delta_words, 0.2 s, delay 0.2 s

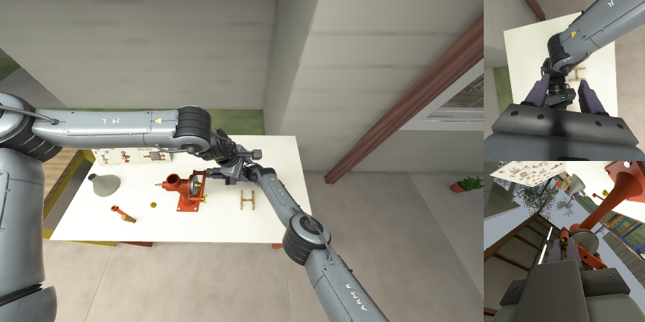R -146 641 336, -100 -1 1, -1 77 -64, 14. L 15 510 278, 41 90 15, -27 27 -92, 57. Base. Camera 831, 0 85 53, 100 0 0

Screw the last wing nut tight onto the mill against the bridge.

R right 0 tipaway 0 open 30 B500500500
